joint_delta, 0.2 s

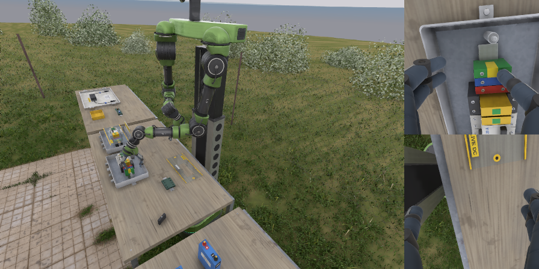R joints -56 -33 129 38 -105 73, 118 -46 1017, 4 8 -100, 98 -19 3, 126, tips 0 -75 146, 12 74 147, -12 74 147. L joints -34 5 87 -15 -55 -162, 496 -15 958, 1 8 -100, 95 -32 -2, 66, tips 0 42 145, 12 -41 147, -12 -41 147. Torso joints 836. Base. Camera 814 943 1800, -58 -62 -54, -75 66 4

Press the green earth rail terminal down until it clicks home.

R501500500500499499500t500500500i500500500m500500500 L517473529546519491501t500501500i500500500m500500500 B500500500
